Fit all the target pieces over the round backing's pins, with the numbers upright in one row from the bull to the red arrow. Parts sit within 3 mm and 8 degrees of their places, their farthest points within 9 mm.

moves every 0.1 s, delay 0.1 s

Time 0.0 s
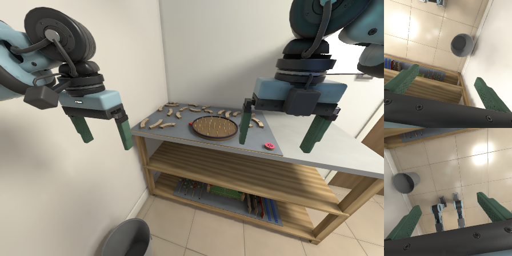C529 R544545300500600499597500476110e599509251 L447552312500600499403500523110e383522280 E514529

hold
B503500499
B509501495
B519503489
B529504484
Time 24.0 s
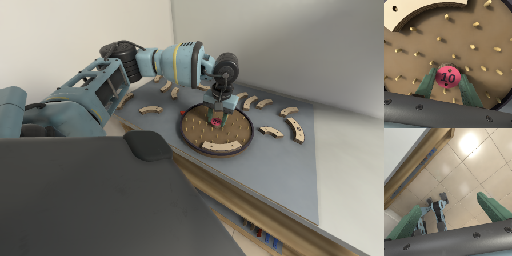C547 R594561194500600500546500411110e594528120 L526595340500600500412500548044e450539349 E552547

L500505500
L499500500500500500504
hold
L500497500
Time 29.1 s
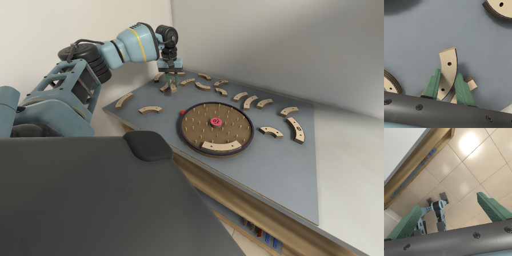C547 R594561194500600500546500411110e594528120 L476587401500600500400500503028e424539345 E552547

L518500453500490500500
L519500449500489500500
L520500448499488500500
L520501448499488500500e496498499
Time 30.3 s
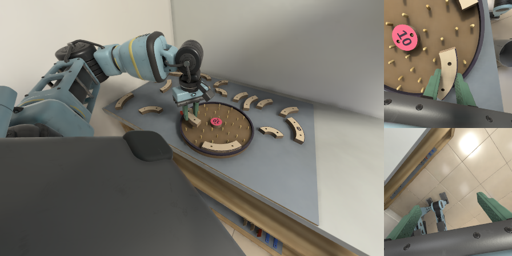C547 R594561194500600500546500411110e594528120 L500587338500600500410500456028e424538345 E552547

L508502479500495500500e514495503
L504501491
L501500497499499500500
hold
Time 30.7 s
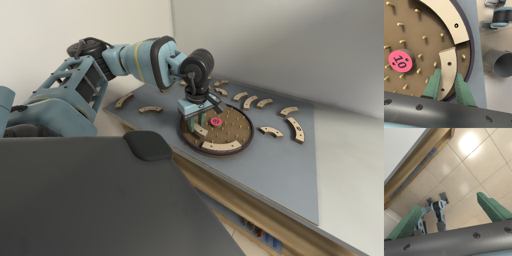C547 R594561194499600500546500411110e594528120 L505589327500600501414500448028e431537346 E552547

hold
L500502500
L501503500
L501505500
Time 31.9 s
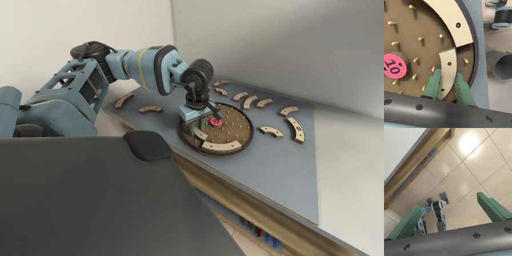C547 R594561194500600500546500411110e594528120 L505594327500600500415500448028e431539347 E552547

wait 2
L500505500
L499500500500500500504
hold
L500498500
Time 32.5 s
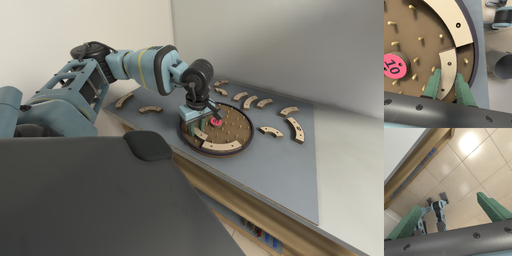C547 R594561193499600500546500411110e594528120 L505594327500600500415500448032e431539347 E552547

L500492500
L500486500
L499484501
L495486503500501500508
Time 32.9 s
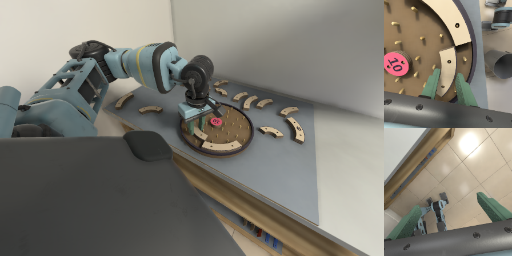C547 R594561193500600500546500411110e594528120 L505591327500600500415500448032e431538347 E552547

L482492511500504500500
L468497518500506500500
L458500524500508500500
L454500527500509500500
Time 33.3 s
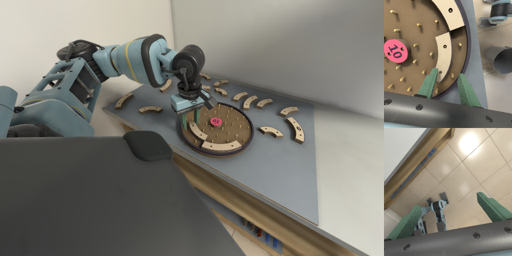C547 R594561194499600500546500411110e594528120 L497587331500600500412500452040e422538344 E552547

L453500527500510500500
L452500528500510500500
L453500528500509501500
Re500499500 L453500528501509501500e468509474
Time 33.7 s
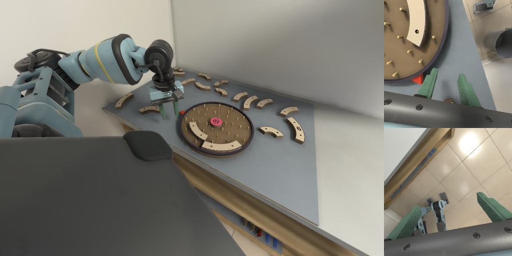C547 R594561194499600500546500411110e594528120 L477587343501600500406501466040e401541334 E552547

L453500527501510500500e471511474
L452500527500510500500e475509475
L452501527500510501500e481505478
L453500528501510501500e484504481
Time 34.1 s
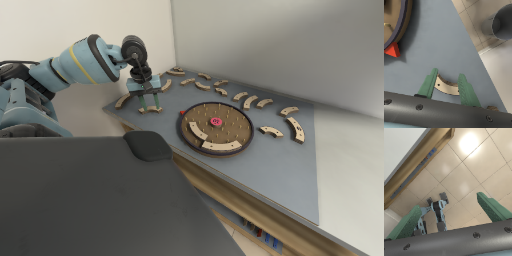C547 R594561193499600500546500411110e594528120 L456587355501600500402501479040e388545322 E552547

L453500528501510501500e487504483
L453500528500510501500e490503486
L453500527500510500500e492502489
L453501527501510500500e494501492
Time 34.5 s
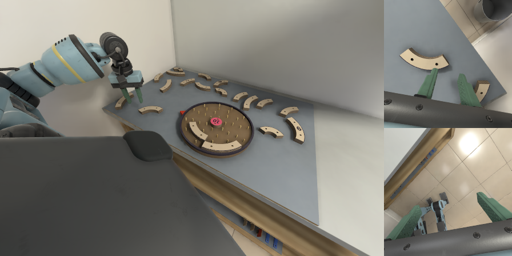C547 R594561194500600500546500411110e594528120 L435587367500600500400500494040e382547315 E552547

L454501527501509501500e497500495
L457501525500509501500e499499499
L469502519500507501500
L482501511501504500500
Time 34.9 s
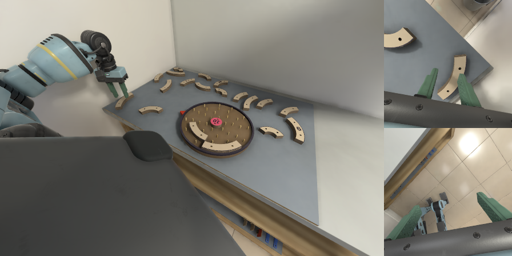C547 R594561194500600500546500411110e594528120 L415588379500600499400500508040e380547312 E552547

L493500505
hold
L501500501500500501500
hold
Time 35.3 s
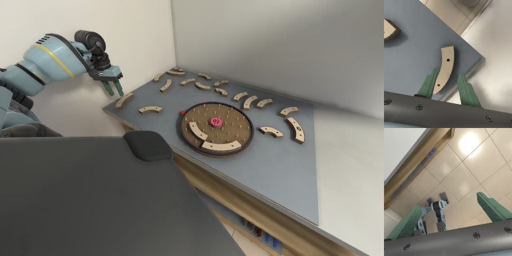C547 R594561194500600500546500411110e594528120 L410588381501600500401501511040e380547312 E552547

L501501500
L501504500
L501509500
L501513500
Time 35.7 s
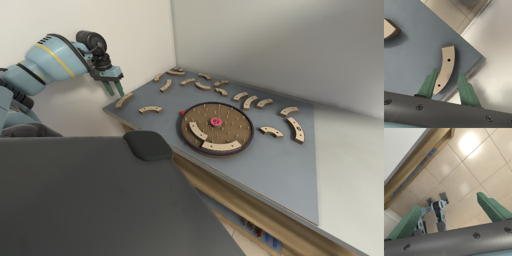C547 R594561194500600500546500411110e594528120 L410589382500600500401500511040e380547313 E552547

L500515500
L500516500
L500517500e499504499
L500512500e499504499
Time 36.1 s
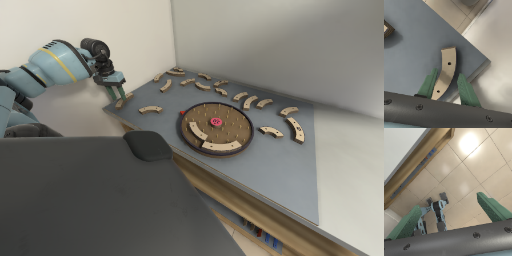C547 R594561194500600500546500411110e594528120 L410595382500600500401500511040e380547312 E552547

L500506500e499502500
Le500500500
hold
L500500500500500500486
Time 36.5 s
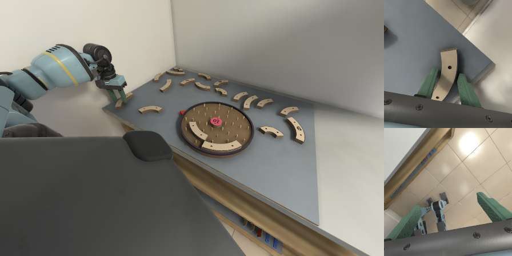C547 R594561193500600500546500411110e594527120 L410598382500600500401500511040e379547312 E552547

hold
hold
hold
L500499500
L500492500
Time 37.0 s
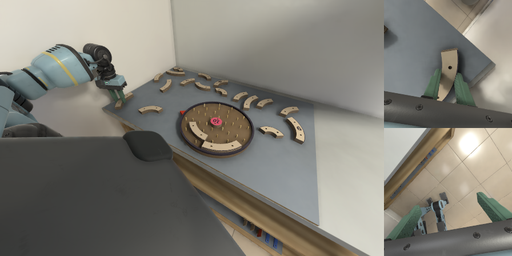C547 R594561193500600500546500411110e594528120 L410598382500600500401500511027e379547312 E552547

L500484500
L500474500
L501469500
L507478497500498500500
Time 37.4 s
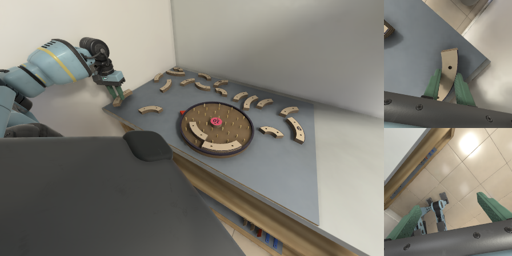C547 R594561193500600500546500411110e594528120 L410592382500600500401500511027e380546312 E552547

L514491492500497500500
L525498485500494500500
L536499479500491500500
L544500475499490500500
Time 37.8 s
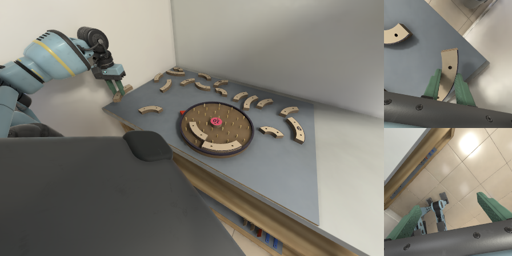C547 R594561193500600500546500411110e594527120 L417586378500600500400500506027e380545312 E552547

L547500472499489499500
L547500471500489499500
L547500471500489499500e509499512
L547500471499488500500e511502516
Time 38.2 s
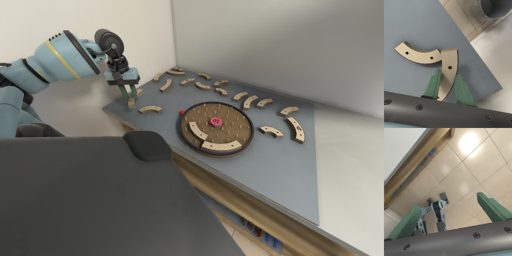C547 R594561193500600500546500411110e594527120 L436586366500600500400500490027e381543314 E552547

L547500471499488500500
L546500470500489499500
L545501469500489499500
L545500468499488499500
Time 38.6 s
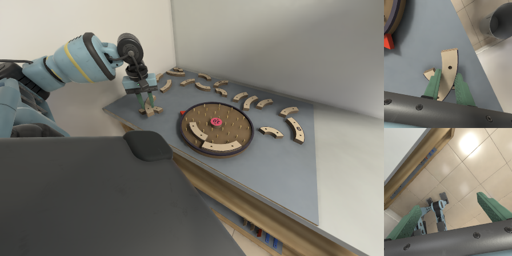C547 R594561194500600500546500411110e594528120 L457586354500600500404500473027e388543322 E552547

L544500468499488500500
L543500467500488500500
L543500466500489499500
L543501466499489499500
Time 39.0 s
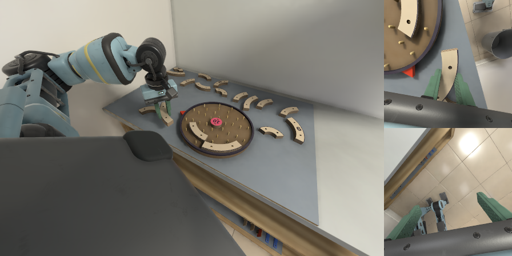C547 R594561194500600500546500411110e594528120 L476586339499600500410500457027e401541333 E552547

L543501467499488500500
L539503469500489500500e547495521
L533504473500491499500e539493515
L521503483500494499500
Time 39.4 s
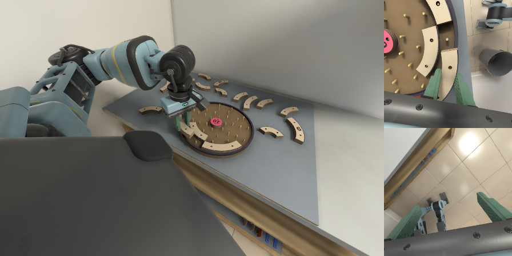C547 R594561194500600500546500411110e594528120 L494587325499600500418499443027e421540344 E552547

L511502491499497500500
L504501497
L501501499
hold
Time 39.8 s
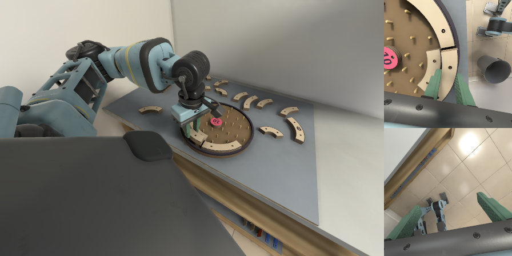C547 R594561193500600500546500411110e594528120 L500588320500600500422499438027e429538346 E552547

hold
L501501501
L501503501500499500500
L501506501
L500508500
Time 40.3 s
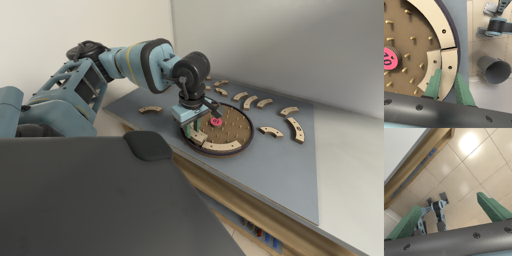C547 R594561194500600500546500411110e594528120 L501588320500600500422500438027e429539346 E552547

L500509500
L500509500
L500509500
L500509501
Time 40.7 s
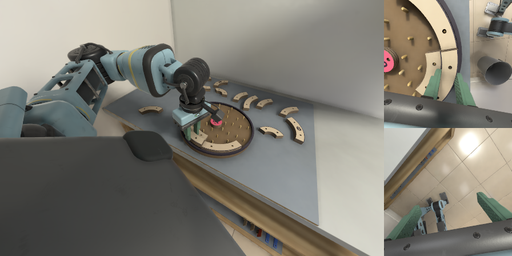C547 R594561194500600500546500411110e594528120 L501592320500600500422500437027e429540346 E552547

L500509501500500500500
hold
hold
L500504501
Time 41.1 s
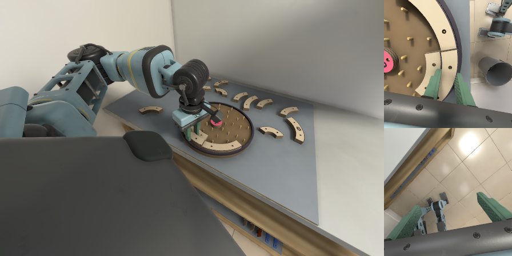C547 R594561194500600500546500411110e594528120 L501592320501600501422501437027e429540347 E552547

L500500501499500501504
hold
L500500501
hold
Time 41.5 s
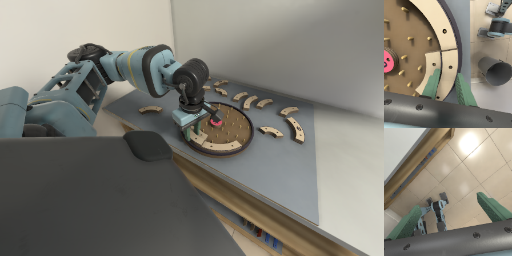C547 R594561193500600500546500411110e594528120 L501592320501600500422500437030e429540346 E552547

L500499500
L500493500
L500487500
L498490502
L496496505500500500482
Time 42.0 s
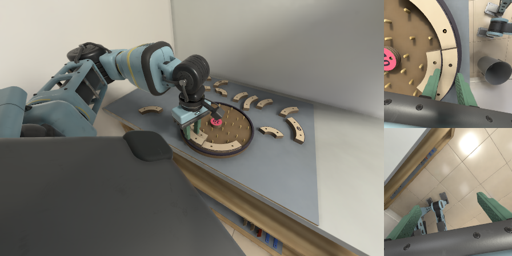C547 R594561194500600500546500411110e594528120 L501589320500600500422500437031e429539346 E552547

L494500507
L494501508
L496504506
L498508502
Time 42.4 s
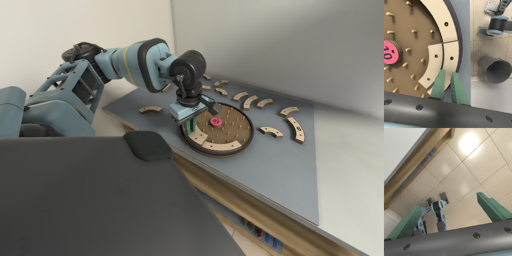C547 R594561194500600500546500411110e594528120 L499588323500600500422500437013e426539345 E552547

L500510500
L500509500
L500510500
L500509500
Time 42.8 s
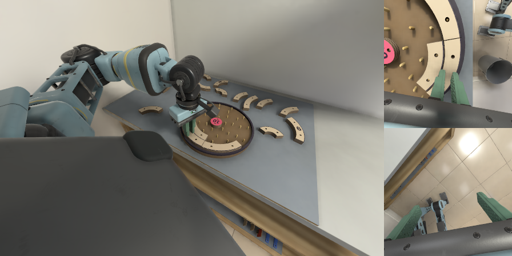C547 R594561194500600500546500411110e594528120 L498592323500600500422500437013e425541345 E552547

L500510500
hold
hold
L500503500
L500496500
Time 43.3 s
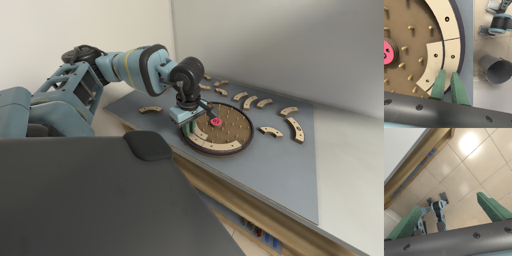C547 R594561194500600500546500411110e594528120 L498592324500600500422500437013e425541346 E552547

L499489500
L497486502500498500527
L490491509500494500500
L482497517500489500500
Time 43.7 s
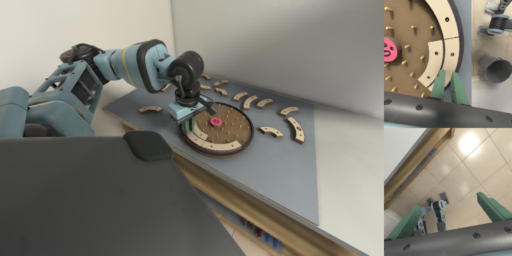C547 R594561194500600500546500411110e594528120 L498588324500600500423500437015e424540345 E552547

L472500527500483500500
L465500533500479500500
L461500536500476500500
L460500537500476500500
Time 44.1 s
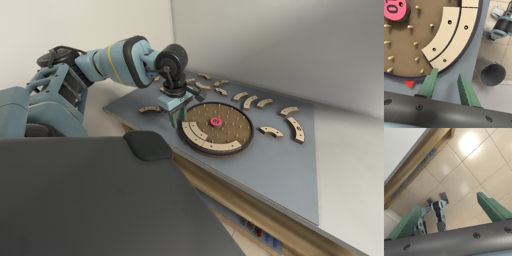C547 R594561194500600500546500411110e594528120 L487588334500600500440500420040e410541339 E552547

L460500538500476500500
Re500499500 L461500538501476501500e474504480
L460500538501476501500e479505483
L462501537500477500500e481504484
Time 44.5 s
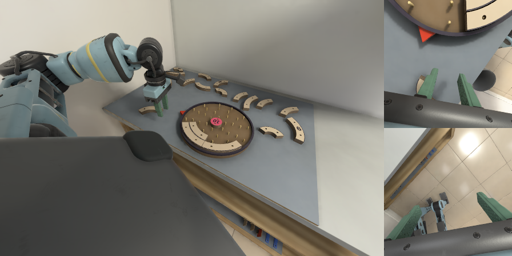C547 R594561193500600500546500411110e594527120 L469587351500600500473500404040e396542330 E552547

L465502533500478500500e487502488
L471501528501482500500e491502491
L480501518501488501500
L490501509500494501500
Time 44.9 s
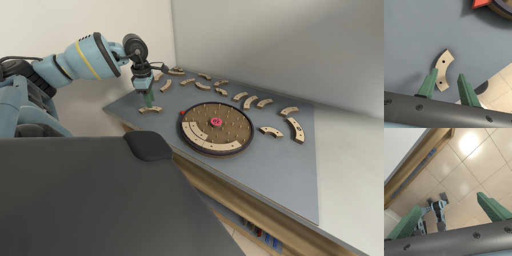C547 R594561194500600500546500411110e594527120 L454588365500600500505500400040e390543324 E552547

L497500503500498500500
L500500501
hold
hold
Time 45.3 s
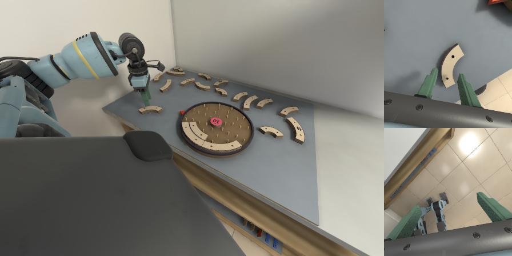C547 R594561193500600500546500411110e594527120 L451588368500600500510500401040e389543324 E552547

L500504500
L500509501
L500512501
L500514500
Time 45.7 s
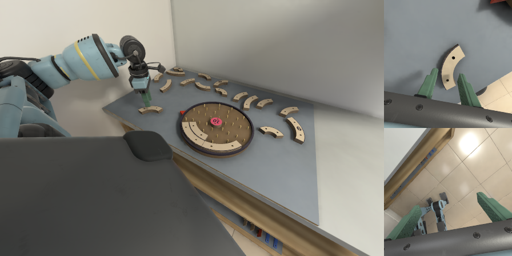C547 R594561193500600500546500411110e594527120 L451591368500600500510500401040e389543324 E552547

L500517500
L500518500
L500514500
L501507500500500500486
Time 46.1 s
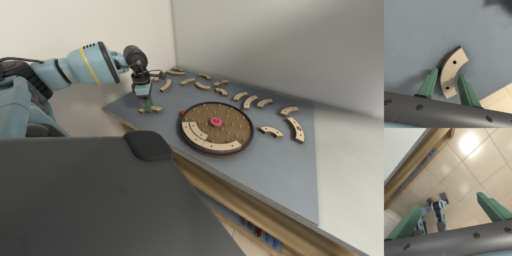C547 R594561193500600500546500411110e594527120 L451598368500600500510500401040e389543323 E552547

hold
L500500500
hold
L500499500
L500492500
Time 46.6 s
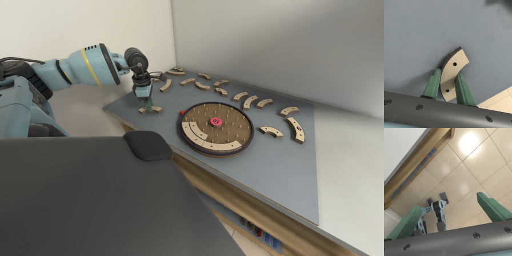C547 R594561193500600500546500411110e594527120 L451599368500600500510500401028e389543323 E552547

L500484500
L500475500
L501470500500501500500
L507478497500505500500
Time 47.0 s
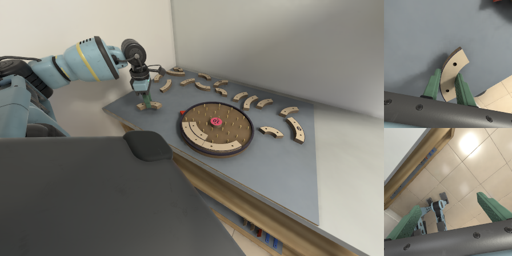C547 R594561193500600500546500411110e594527120 L451590368500600500510500401028e389542324 E552547

L516491493500511500500
L529499488500521500500
L540500483500528500500
L547500481500532500500
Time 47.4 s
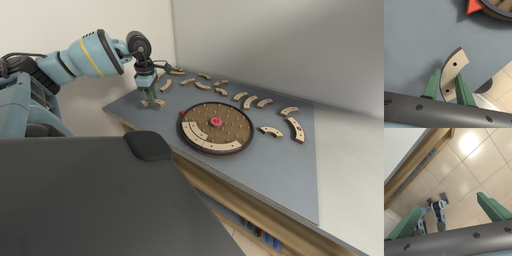C547 R594561193500600500546500411110e594527120 L461586364500600500487500401028e392542327 E552547

L549500480500534500500
L549501480500535500500
L549500480500535500500e538497524
Re501503501 L550500480500534500500e541494521
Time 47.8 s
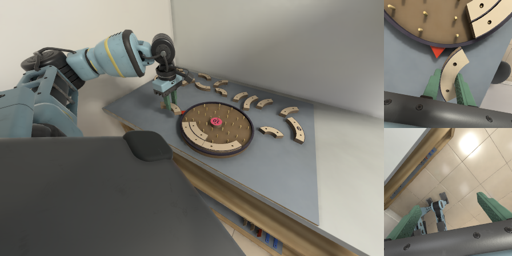C547 R594561194500600500546500411110e594527120 L482587355500600500439500420028e406541337 E552547

L550500479500534500500
L549500480500534500500
L548500480500534500500
L548500480500534499500
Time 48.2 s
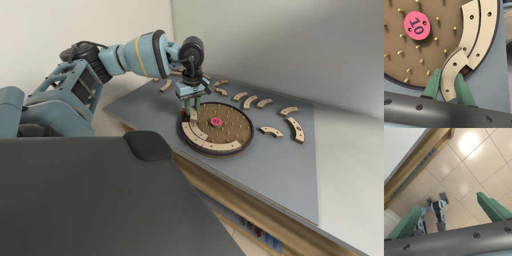C547 R594561193500600499546500411110e594528120 L504587346499600500408499461028e425539345 E552547

L549500480500534499500
L549500480500534500500e551495504
L549501480500534500500e552496501
L545503481500531499500e547498498
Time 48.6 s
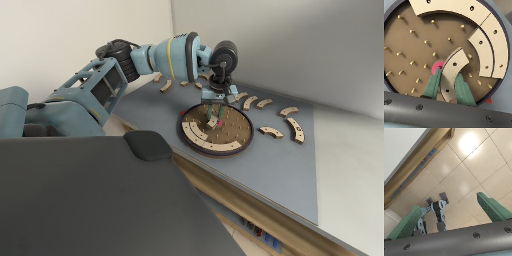C547 R595562194500600500546500411110e594529120 L525588338499600500401499512028e447539349 E552547

L540505483500528499500
L527503489500519499500
L514503494500510500500
L505501498500504500500
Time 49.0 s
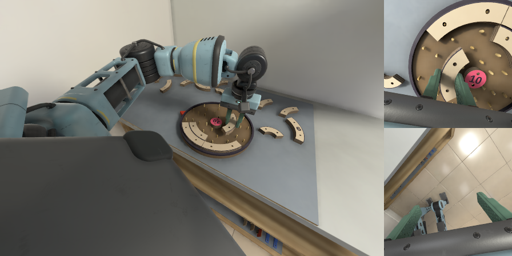C547 R594561194500600500546500411110e594528120 L539589331500600500411500546028e464538347 E552547

L501500500
hold
hold
L499502501
L499503501
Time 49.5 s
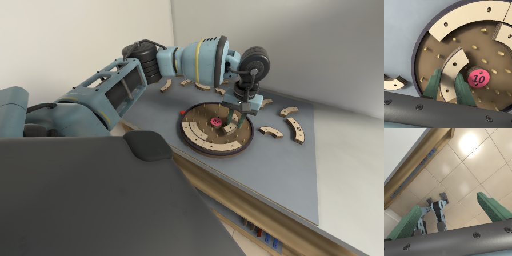C547 R594561194500600500546500411110e594528120 L540589331500600500412500548028e466539347 E552547

L499505501
L500506500
L500508500
L500509500
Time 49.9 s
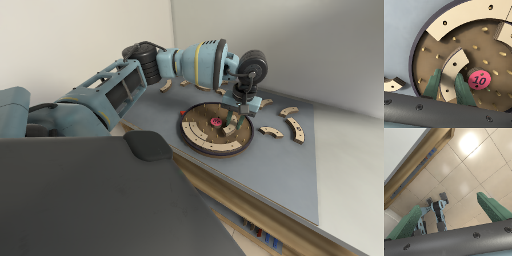C547 R594561194500600500546500411110e594528120 L540591332500600500412500548028e465539347 E552547

L500510500
L500512500
L500513500
L500512500
